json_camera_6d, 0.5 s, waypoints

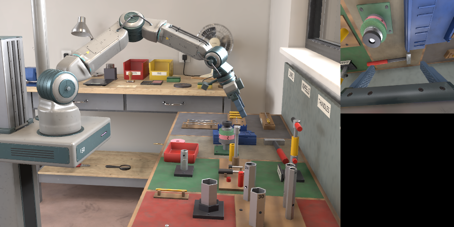R 273 -15 1576, 47 86 21, 10 -29 95, 110. Base. Camera 522, 0 -97 -24
{"arm": {"position": [0.273, -0.015, 1.576], "rotation": [-0.877, 0.424, 0.226, 0.103, -0.294, 0.950], "gripper": 0.110}, "base": [0.000, 0.000, 0.000]}

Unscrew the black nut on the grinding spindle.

{"arm": {"position": [0.228, -0.034, 1.537], "rotation": [-1.000, -0.002, 0.004, 0.005, -0.239, 0.971], "gripper": 0.110}, "base": [0.000, 0.000, 0.000]}
